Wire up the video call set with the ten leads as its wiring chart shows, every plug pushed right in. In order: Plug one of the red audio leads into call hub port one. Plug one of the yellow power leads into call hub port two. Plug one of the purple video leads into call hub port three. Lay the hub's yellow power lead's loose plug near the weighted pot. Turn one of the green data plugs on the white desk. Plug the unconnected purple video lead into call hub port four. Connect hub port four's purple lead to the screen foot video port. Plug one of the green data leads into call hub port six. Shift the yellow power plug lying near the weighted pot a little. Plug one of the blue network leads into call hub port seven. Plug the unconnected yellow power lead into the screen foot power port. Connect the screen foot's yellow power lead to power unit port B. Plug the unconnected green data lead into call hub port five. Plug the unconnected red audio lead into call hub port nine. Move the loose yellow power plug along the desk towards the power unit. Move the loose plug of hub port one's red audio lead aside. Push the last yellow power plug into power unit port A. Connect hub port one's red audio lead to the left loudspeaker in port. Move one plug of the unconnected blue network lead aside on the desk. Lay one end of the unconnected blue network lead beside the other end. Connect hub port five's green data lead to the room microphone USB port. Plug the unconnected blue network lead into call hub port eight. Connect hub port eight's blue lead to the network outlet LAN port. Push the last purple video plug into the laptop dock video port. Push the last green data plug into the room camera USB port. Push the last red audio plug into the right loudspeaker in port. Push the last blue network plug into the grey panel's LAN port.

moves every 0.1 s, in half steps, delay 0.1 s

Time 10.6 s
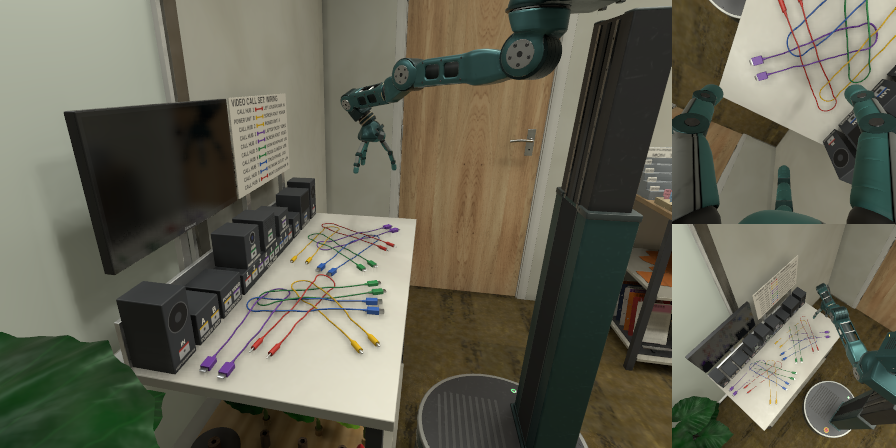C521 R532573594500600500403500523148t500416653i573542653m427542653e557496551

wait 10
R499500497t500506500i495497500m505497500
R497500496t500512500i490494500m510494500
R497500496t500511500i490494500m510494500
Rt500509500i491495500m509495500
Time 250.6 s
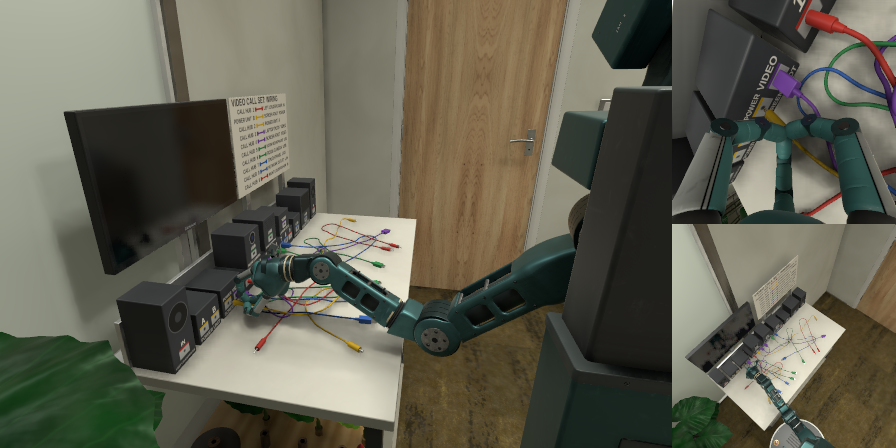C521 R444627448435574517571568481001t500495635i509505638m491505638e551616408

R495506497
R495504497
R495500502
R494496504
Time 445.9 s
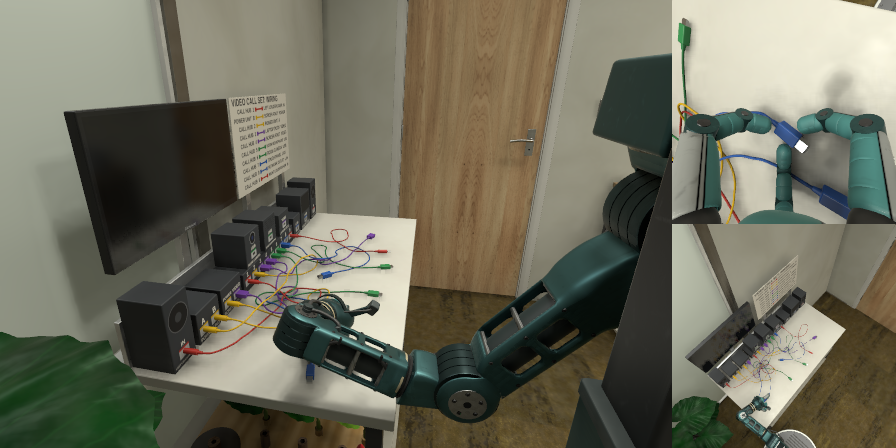C521 R501632415518586548469551420033t500475637i522513636m478513636e548608363

R494464486
R493466483
R495474484
R498486490
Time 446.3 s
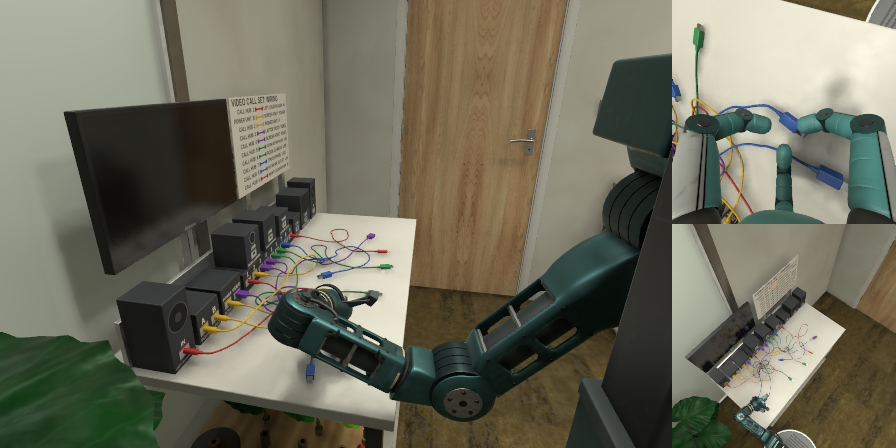C521 R500625412518586548469551420033t500475637i522513636m478513636e546607362

R499496497
hold
hold
hold
B506500500
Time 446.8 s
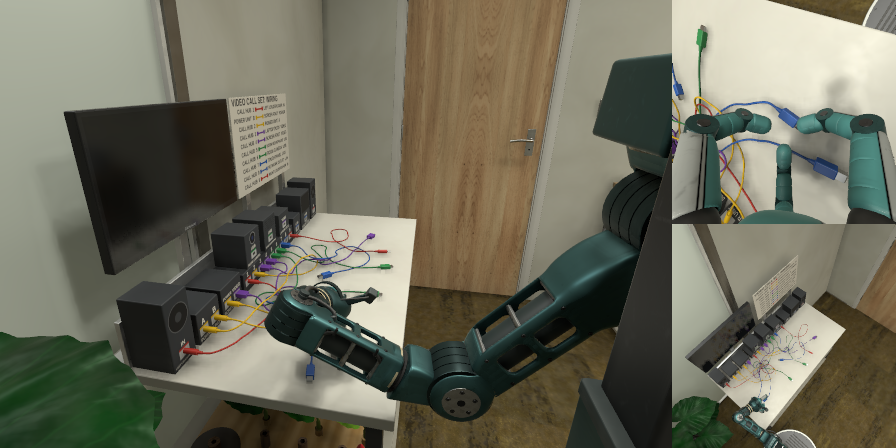C521 R499624411518586548469551420033t500475637i522513636m478513636e545606361

B517500500
B529500500
B539500500
B549500500
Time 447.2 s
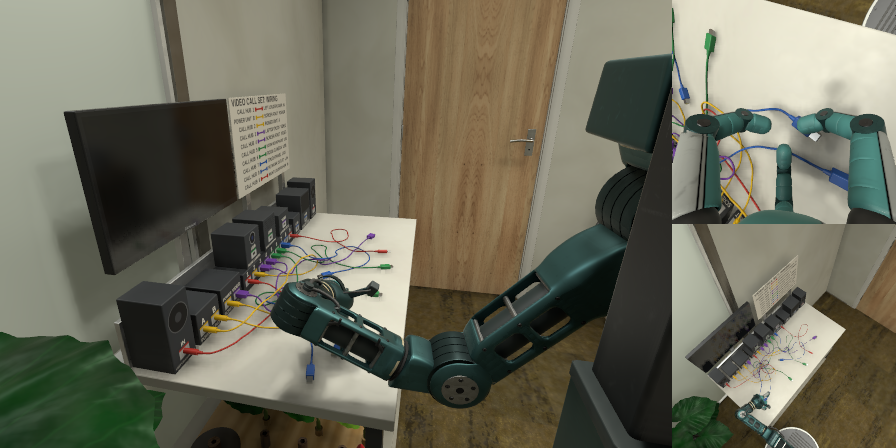C521 R501624419518586548469551420033t500475637i522513636m478513636e546606368

B556500500
B561500500
B564500499
B564500499
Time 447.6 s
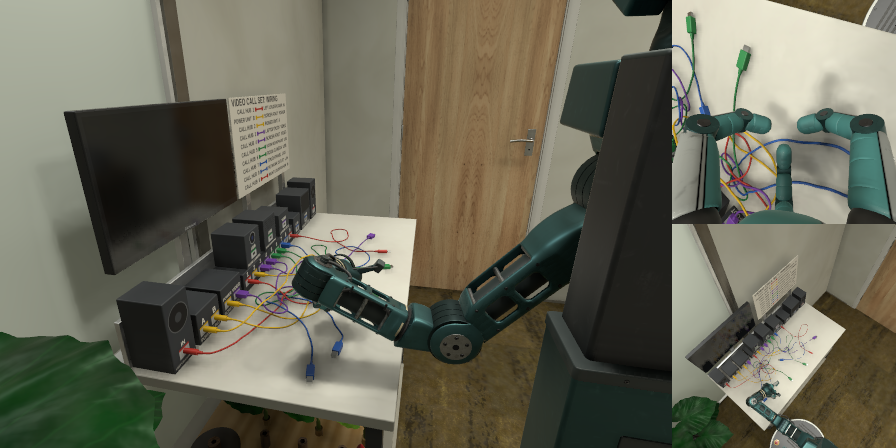C521 R507624444518586548469551420033t500475637i522513636m478513636e552606391

B562500500
B558500500
B552500500
B544500500
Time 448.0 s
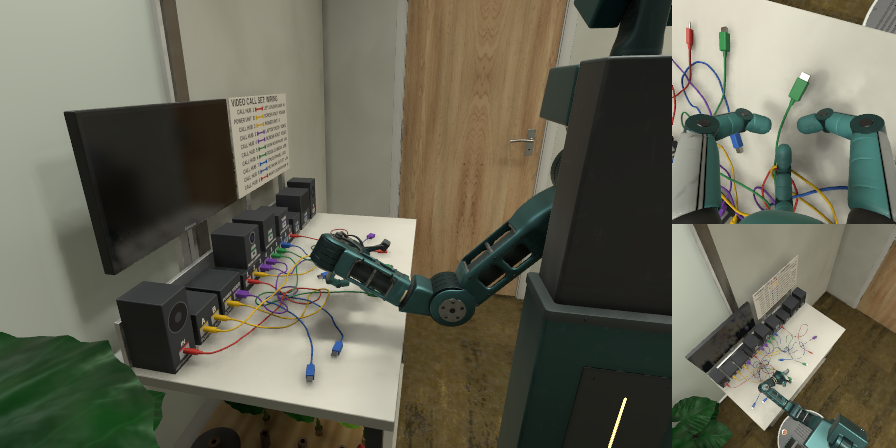C521 R513624470518586547469551420033t500475637i522513636m478513636e558606417

B534500500
B523500500
B511500500
hold
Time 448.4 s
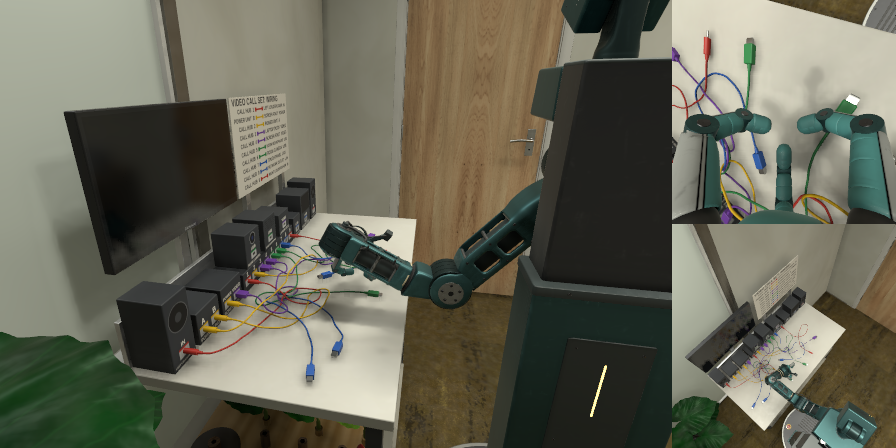C521 R517624484518586547469551420033t500475637i522513636m478513636e562606433

hold
hold
hold
hold
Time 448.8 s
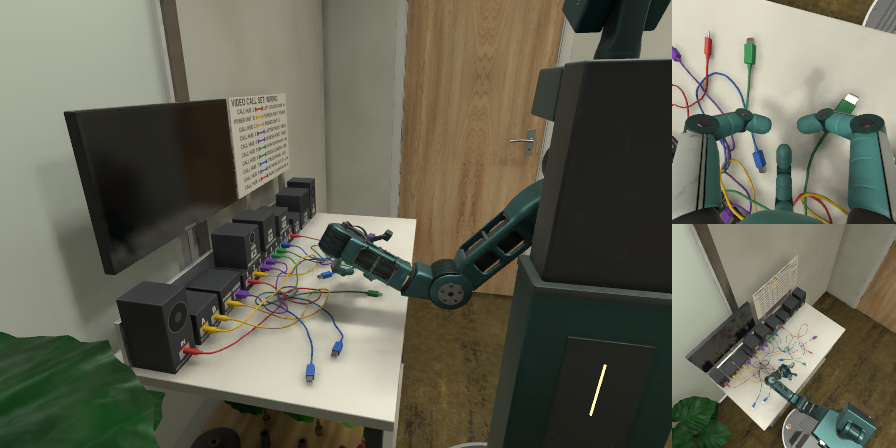C521 R516624483518586548469551420033t500475637i522513636m478513636e562606433

hold
hold
R502498496500494500500t500499500
R505498494500484500500
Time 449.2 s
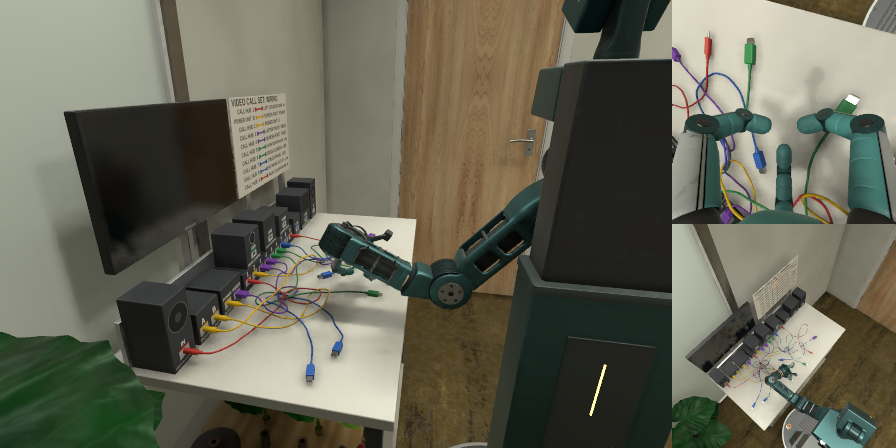C521 R516624483518586548470551420033t500475637i522513636m478513636e562606433

R511498488500472500500
R514498482500460500500
R515498479500452500500
R517500480500450500500
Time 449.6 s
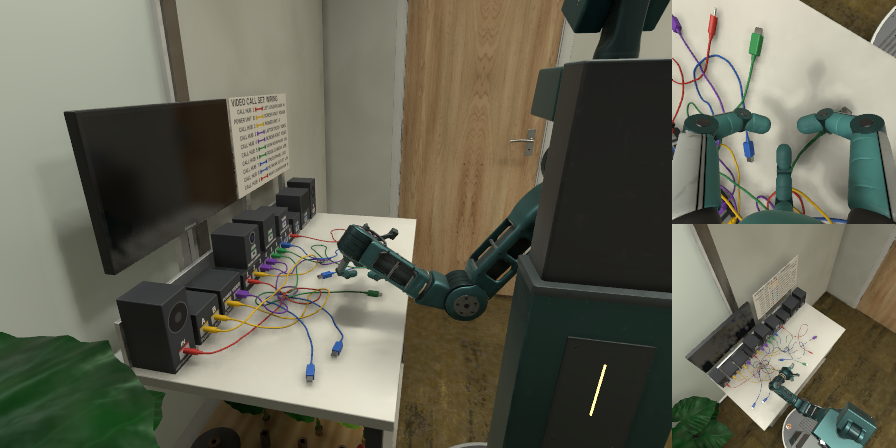C521 R518623480506586550490551414034t500475637i522513636m478513636e569612431

R519500480502448501500
R517500480502448501500
R517500480500450500500
R516502481500450500500
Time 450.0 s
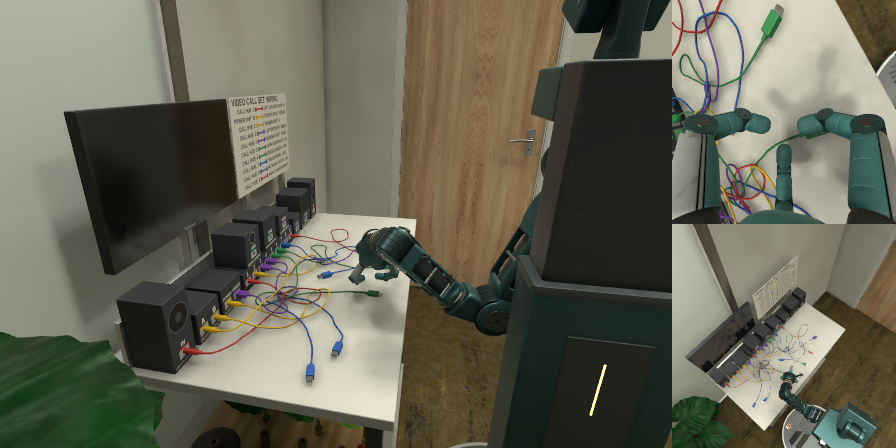C521 R521623475486586549524551417034t500475637i522513636m478513636e585620428

R516504481500450500500
R517506480500448500500
R516510481500450500500
R514512485499456502500
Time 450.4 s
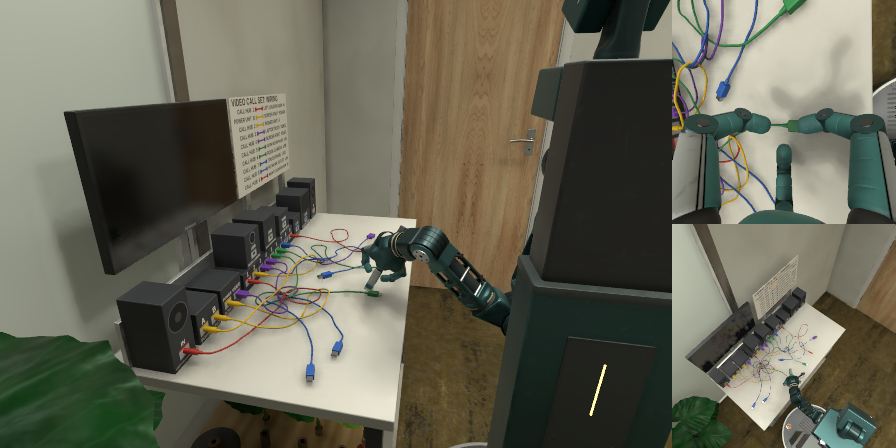C521 R524624471469586540554551433034t500475637i522513636m478513636e601624428

R511510488499468502500
R506506492500480500500
R502504496
hold
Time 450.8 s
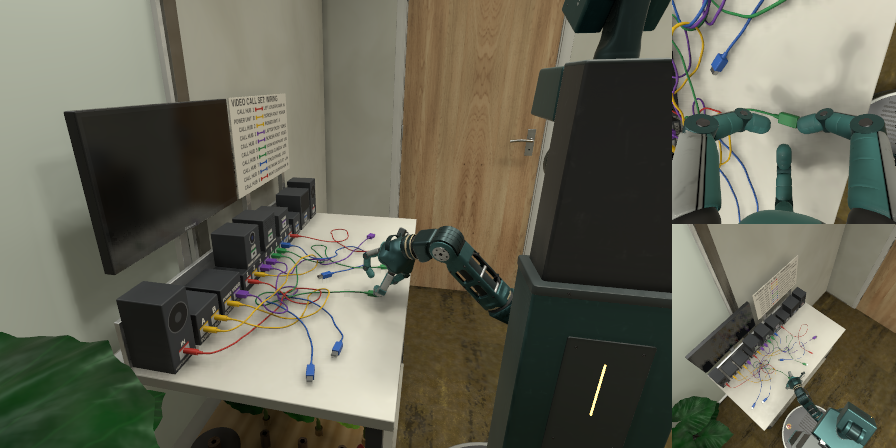C521 R526626468461586533567551446034t500475637i522513636m478513636e611625427

R500502500500500500500
hold
hold
R495508506
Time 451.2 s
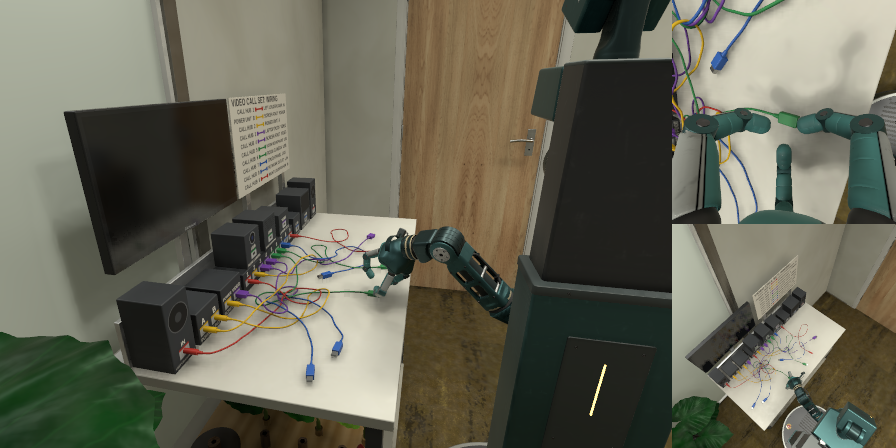C521 R526626468460586533567551446034t500475637i522513636m478513636e612626427

R490518511
R486528513499502502500
R487532512
R492526507
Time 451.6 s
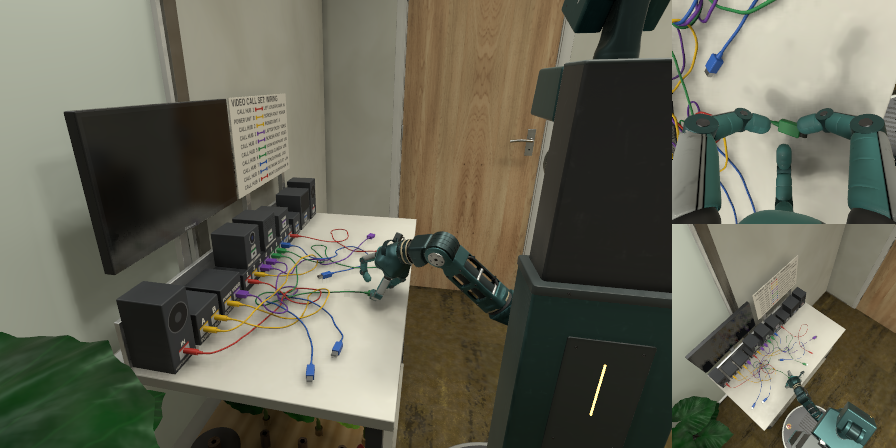C521 R524631470460586533566551445034t500475637i522513636m478513636e612626427

R499516502t500503500i498499500m502499500
R502508501t500505500i496498500m504498500
R500506500t500505500i496498500
Rt500504500i496498501m504498501
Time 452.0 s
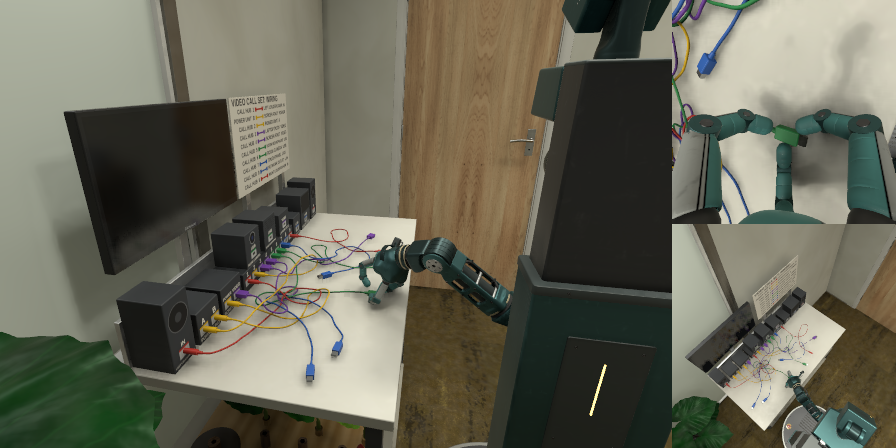C521 R523634471460586533566552445028t500478637i519511636m481511636e613626427

Rt500503500i496498501m504498501
Rt500503500i496498500m504498500
Rt500504500i500500499m500500499
Rt500504500
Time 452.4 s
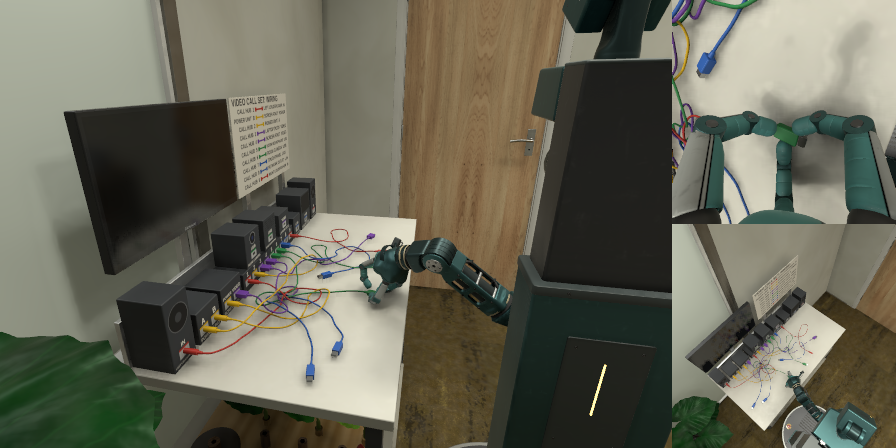C521 R523634471460586533566552445021t500482637i517510637m483510637e613626427

Rt500504500i501500500
Rt500504500
Rt500504500
Rt500504500
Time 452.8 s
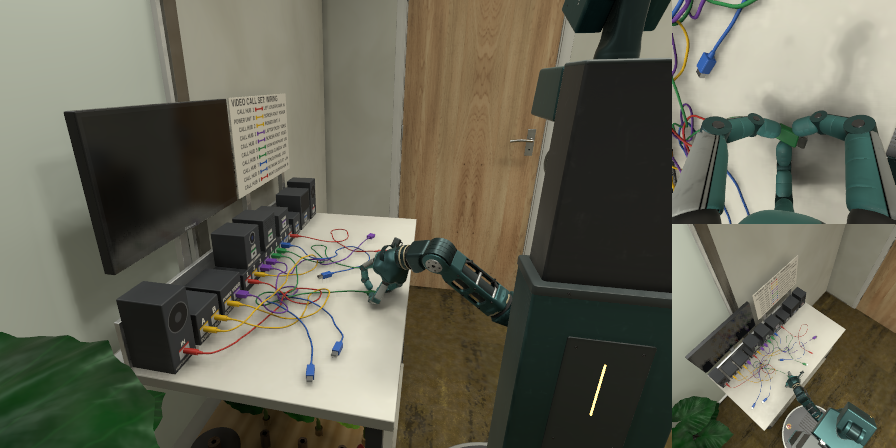C521 R523634471460586533566552445018t500488637i517510636m483510636e613626427

Rt500501499i497499499m503498499
R500502500t500502498i495497497m504497498
R502496501m505497498
R500484500i495497497
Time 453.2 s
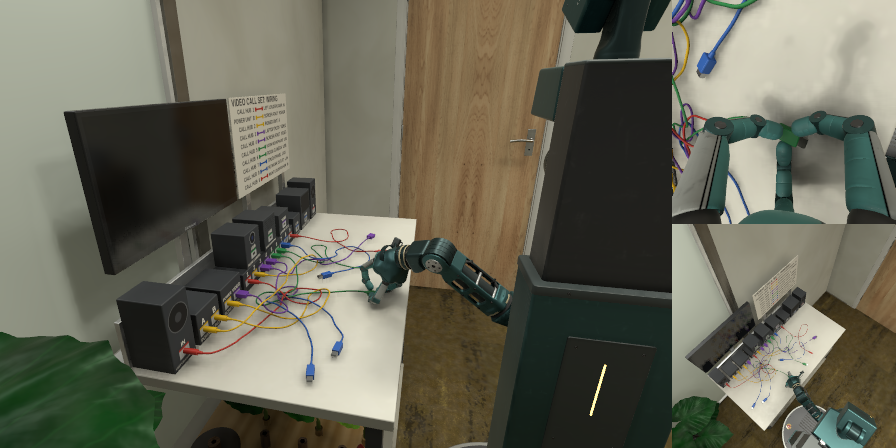C521 R523634471460586533566552445015t500490635i516509636m483510636e613626427

R499468502500502500500t500502499m506497497
R500458504500506500500t500502499i495497497m506496496
R504462513500516500500t500502498i494496496m507496495
R506470523500528500500t500502499i493496496m508496495
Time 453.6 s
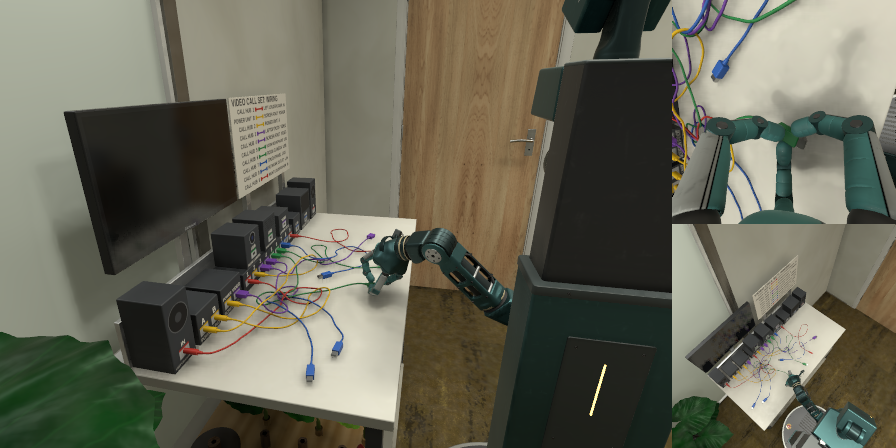C521 R523627472461586534564552443013t500492634i515509635m483510636e609625428

R507480535500542500500t500502499
R509490545500550500500i492495495m509495494
R509494547500552500500t500501499m510494493
R505496530501534498500t500502499i491495494
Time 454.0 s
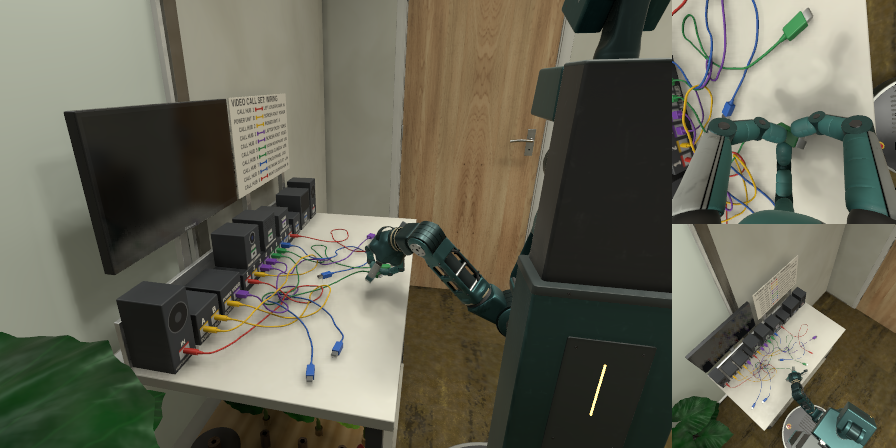C521 R526623480474586544542551425012t500494633i515509636m483510636e600624430

Ri490494493m511494492
Rt500502499m512493492
R500500500500500500500i489494492m513493491
R502500501t500501499i488493492
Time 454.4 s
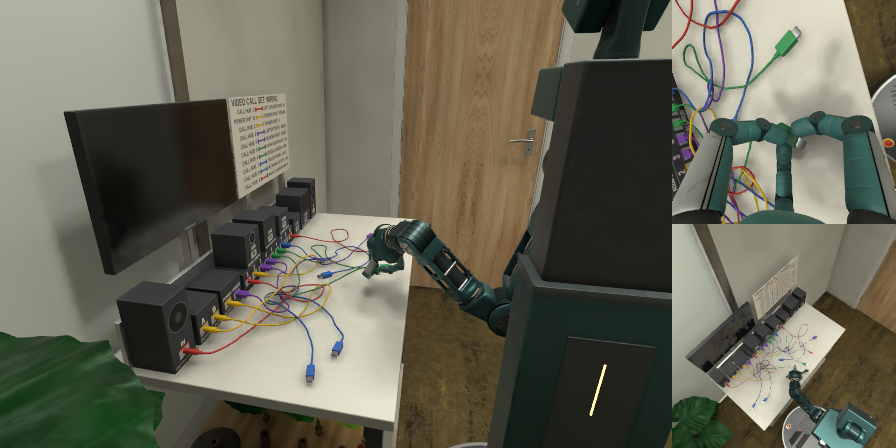C521 R526623483479586547535551422011t500496632i515509636m483510637e595623431

R505496521500522500500t500501499i487493491m514492490
R510494546500552500500m515492489
R509492545500552500500t500502499i487492490
R505494530500534500500t500502499m516491488
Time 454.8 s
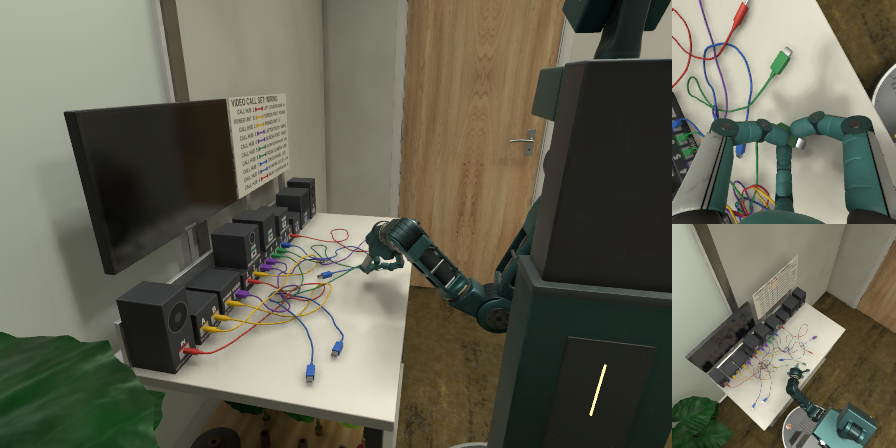C521 R528622489490586550515551415010t500497631i515509636m483510637e589621432

R504498513500516500500t500502499i486492489m517490487
R503498504t500501499i485491488
hold
R500500500501500498500
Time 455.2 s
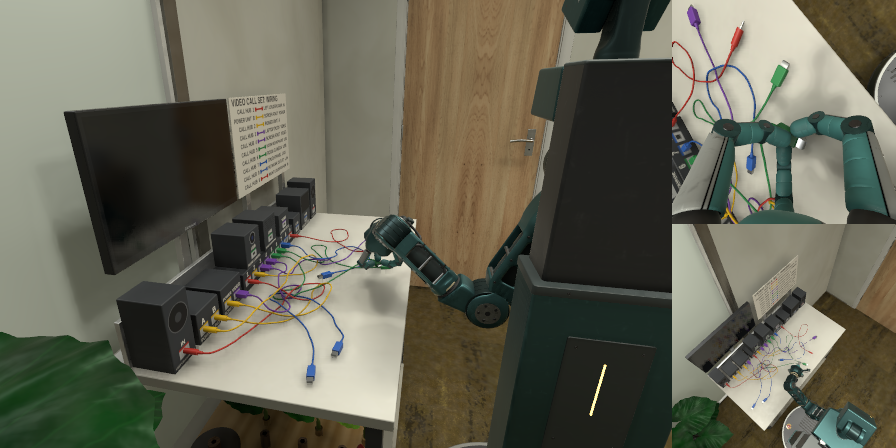C521 R529621492496586551506551414008t500499629i515509635m483510637e584619434

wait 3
R500500500
hold
R499500502
hold
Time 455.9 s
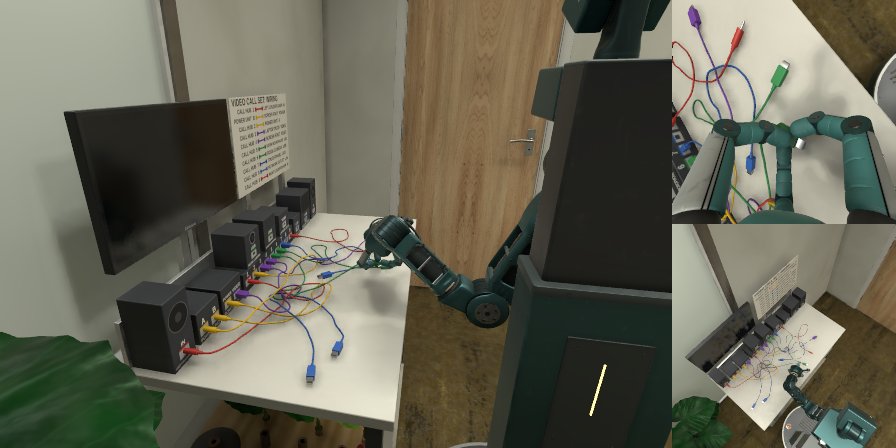C521 R529622492496586551506551414008t500499629i515509635m483510637e584619434

hold
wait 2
B498500500
B490500500
B477500500
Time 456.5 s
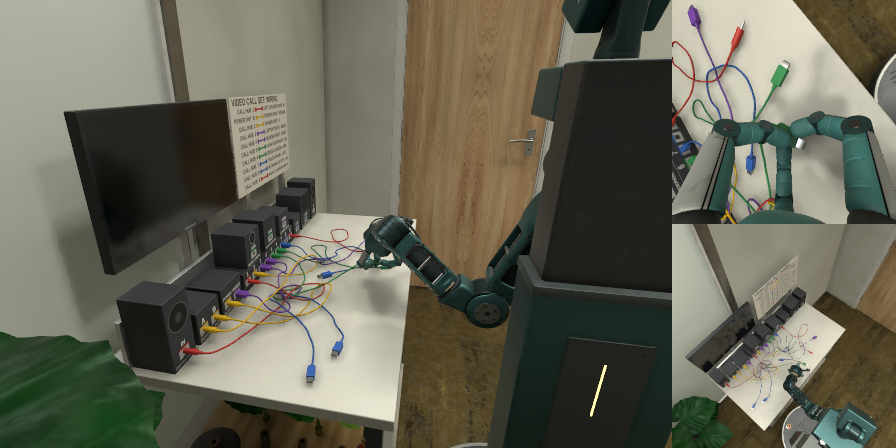C521 R528622492496586551506551414008t500499629i515509635m483510637e584619434

B465500500
B454500500
B446500500
R499500497 B441500500
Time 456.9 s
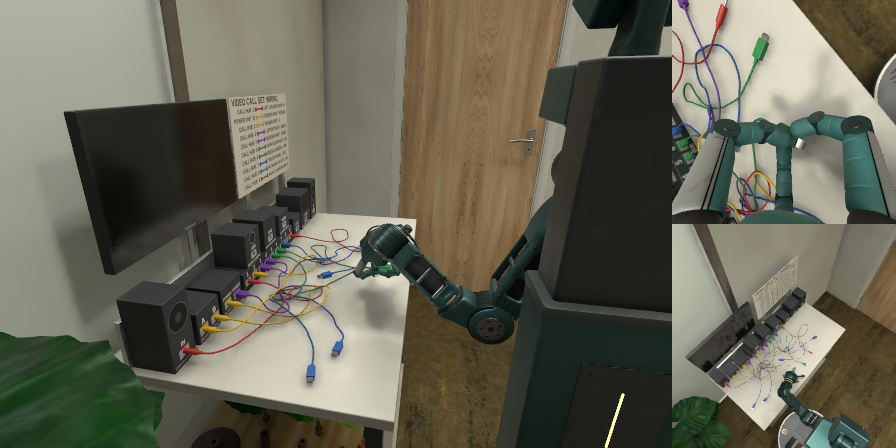C521 R525622475496586551506551414008t500499629i515509635m483510637e581619420

B438500500
B438500501
B440500501
B445500500
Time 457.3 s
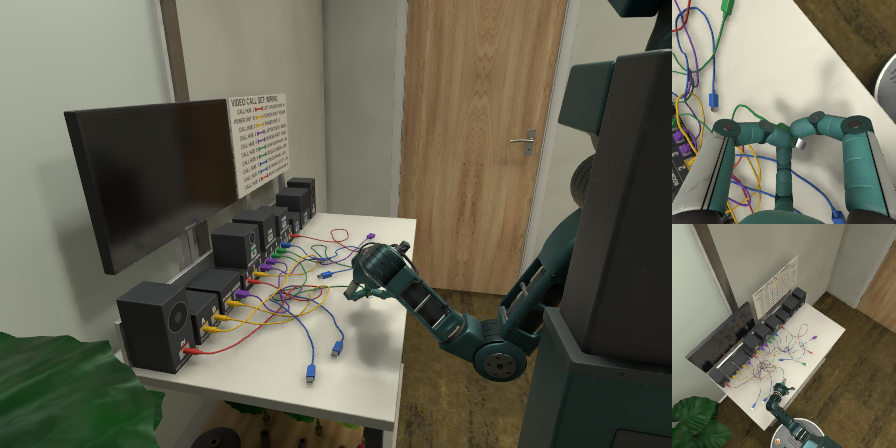C521 R518622448496586551506551415008t500499629i515509635m483510637e575619394

B452500500
B462500500
B473500500
B486500500
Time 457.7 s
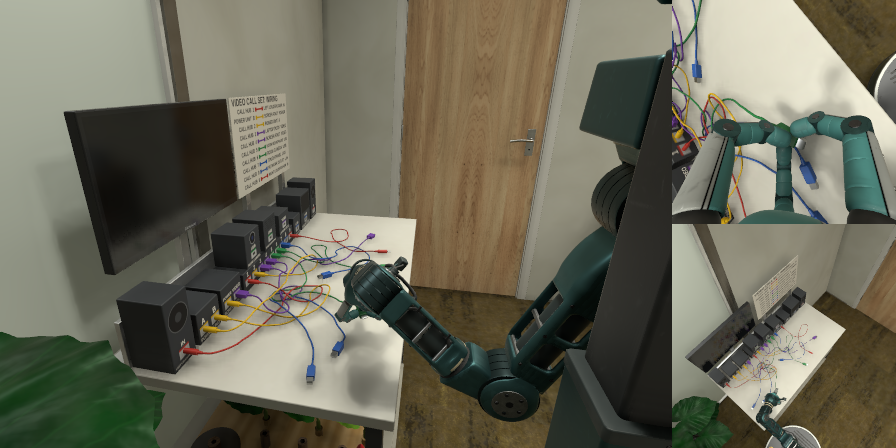C521 R514621429496586552506552415008t500499629i515509635m483510637e570619373

hold
hold
hold
hold
